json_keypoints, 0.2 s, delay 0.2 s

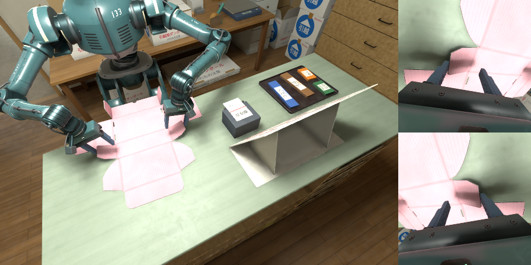R 472 -149 50, -1 25 -97, 0 -97 -25, 71. L 468 155 49, 0 -25 -97, 2 -97 25, 71. Base. Camera 1021 105 695, -58 16 -80, 33 94 -6
{"right": {"points": [472.3, -178.3, 166.7, 471.6, -104.8, 61.6, 471.6, -193.0, 39.2]}, "left": {"points": [468.1, 185.2, 165.2, 469.3, 111.2, 60.4, 467.2, 199.6, 37.7]}, "base": [0.0, 0.0, 0.000]}

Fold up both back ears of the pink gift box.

{"right": {"points": [471.5, -178.3, 140.6, 470.0, -114.4, 29.5, 470.5, -203.2, 14.9]}, "left": {"points": [467.4, 185.4, 140.2, 467.7, 120.7, 29.6, 466.3, 209.3, 14.3]}}
